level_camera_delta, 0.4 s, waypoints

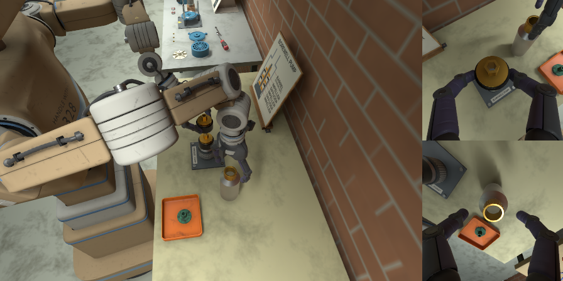R 36 603 364, 0 100 0, 71 0 -70, 79, tips 0 -48 146, 0 47 147. L -43 578 521, 60 75 -30, -44 -1 -90, 46, tips 0 31 145, 0 -32 146. Base. Camera 1443, -3 79 61, 100 3 0

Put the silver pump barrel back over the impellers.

R501538499500500500501t500499500i500500500 L500532500500500500485t500465485i500549475 B500500500
